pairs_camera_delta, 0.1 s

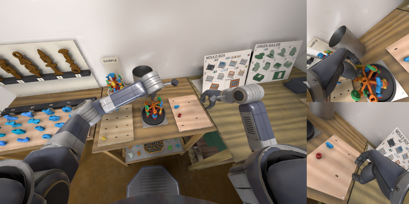R 305 13 602, 0 62 78, -18 -77 61, 33, tips 15 23 124, 24 71 125, 7 71 125, -10 40 66, -21 39 60. L -8 -32 610, 0 62 78, 18 77 -61, 8, tips 14 -34 124, 20 -57 125, 6 -57 125, -10 -43 56, -22 -42 51. Base. Head -3 52. Camera 594, 0 -62 -79

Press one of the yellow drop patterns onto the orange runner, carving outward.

R: position x=+0 y=+0 z=-1 rotation rx=+0.0 ry=+0.0 rz=+0.0 grip=-1 thumb thumb_x=+0 thumb_y=+0 thumb_z=+0 index index_x=+0 index_y=+0 index_z=+0 middle middle_x=+0 middle_y=+0 middle_z=+0 ring ring_x=+0 ring_y=+0 ring_z=+0 little little_x=+0 little_y=+0 little_z=+0 | L: position x=+0 y=+0 z=+0 rotation rx=+0.1 ry=+0.0 rz=+0.0 grip=+11 thumb thumb_x=+0 thumb_y=+5 thumb_z=+0 index index_x=+1 index_y=-7 index_z=+0 middle middle_x=+0 middle_y=-7 middle_z=+0 ring ring_x=+0 ring_y=+1 ring_z=+3 little little_x=+1 little_y=+2 little_z=+2 | base forward=+0 left=+0 turn_left=+0.0
